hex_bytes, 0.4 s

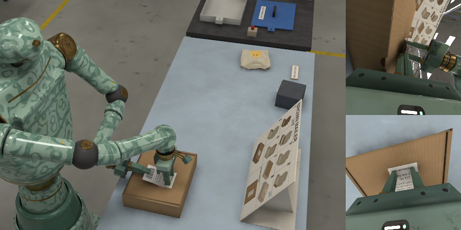R -31 1289 1112, 7 100 -2, -27 0 -96, 36. L -115 1284 1138, 95 21 -25, 20 -98 -5, 0. Base. Camera 1366, -1 66 75, 100 1 0

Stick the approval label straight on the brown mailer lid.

80280081F800800800AB28028077F3800800800FFF800800800
